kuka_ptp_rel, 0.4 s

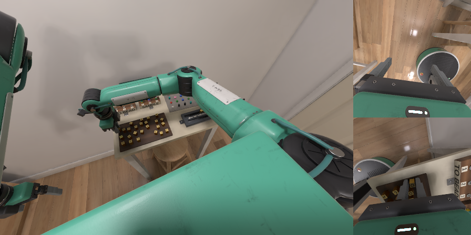R joints 80 2 -92 83 -100 87 3, 540 119 33, 0 -1 -100, 98 -18 1, 20. L joints 116 -14 134 135 97 47 67, 344 421 33, 0 0 -100, 0 -100 0, 110. Torso joints 559. Base. Head -24 53. Camera 123 -30 561, 54 -25 -80, -41 -91 0

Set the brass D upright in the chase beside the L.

R: PTP_REL {A1 -0.04, A2 -0.06, A3 -0.04, A4 -0.05, A5 0.03, A6 0.03, A7 0.03}
R: GRIP(0.0)
